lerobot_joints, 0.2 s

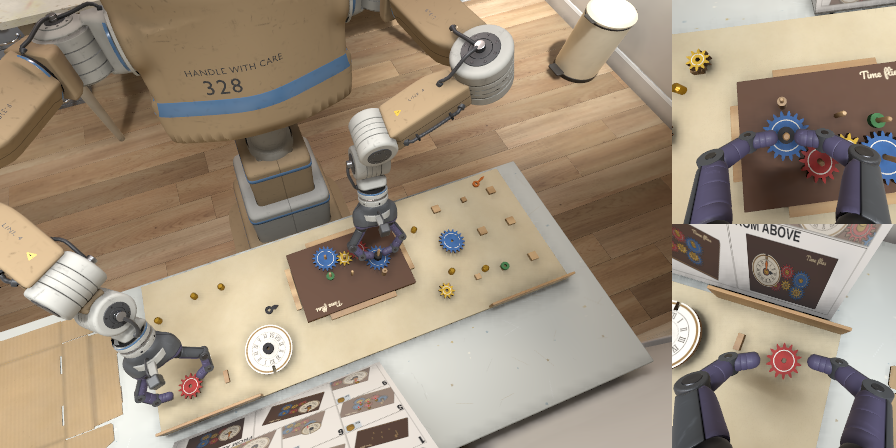R joints 101 39 -128 86 -33 -7 -148, 559 -305 871, 48 14 -86, 27 -96 0, 49, tips 0 -33 131, 0 33 131. L joints 96 15 -116 112 -65 -35 -90, 436 140 863, 50 -4 -86, -9 -100 0, 16, tips 0 19 130, 0 -14 130. Torso joints 498. Base. Camera 700 -41 1651, -42 13 -90, 34 94 -2
{"right_j1.pos": 101.0, "right_j2.pos": 39.0, "right_j3.pos": -127.5, "right_j4.pos": 86.3, "right_j5.pos": -33.5, "right_j6.pos": -6.9, "right_j7.pos": -147.6, "right_grip.pos": 39, "right_thumb_x.pos": 0.0, "right_thumb_y.pos": -33.2, "right_thumb_z.pos": 130.7, "right_index_x.pos": 0.0, "right_index_y.pos": 32.5, "right_index_z.pos": 131.5, "left_j1.pos": 96.2, "left_j2.pos": 15.0, "left_j3.pos": -116.4, "left_j4.pos": 111.9, "left_j5.pos": -64.6, "left_j6.pos": -35.0, "left_j7.pos": -90.3, "left_grip.pos": 13, "left_thumb_x.pos": 0.0, "left_thumb_y.pos": 18.7, "left_thumb_z.pos": 129.6, "left_index_x.pos": 0.0, "left_index_y.pos": -14.2, "left_index_z.pos": 130.3, "t1.pos": 498.3, "forward.pos": 0.0, "left.pos": 0.0, "turn_left.pos": 0.0}

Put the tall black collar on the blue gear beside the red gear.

{"right_j1.pos": 101.0, "right_j2.pos": 39.0, "right_j3.pos": -127.5, "right_j4.pos": 86.3, "right_j5.pos": -33.5, "right_j6.pos": -7.0, "right_j7.pos": -147.6, "right_grip.pos": 39, "right_thumb_x.pos": 0.0, "right_thumb_y.pos": -33.2, "right_thumb_z.pos": 130.7, "right_index_x.pos": 0.0, "right_index_y.pos": 32.7, "right_index_z.pos": 131.6, "left_j1.pos": 99.5, "left_j2.pos": 15.5, "left_j3.pos": -114.5, "left_j4.pos": 114.5, "left_j5.pos": -67.6, "left_j6.pos": -32.0, "left_j7.pos": -87.7, "left_grip.pos": 19, "left_thumb_x.pos": 0.0, "left_thumb_y.pos": 22.7, "left_thumb_z.pos": 129.5, "left_index_x.pos": 0.0, "left_index_y.pos": -18.1, "left_index_z.pos": 129.4, "t1.pos": 498.3, "forward.pos": 0.2, "left.pos": 0.2, "turn_left.pos": 0.0}
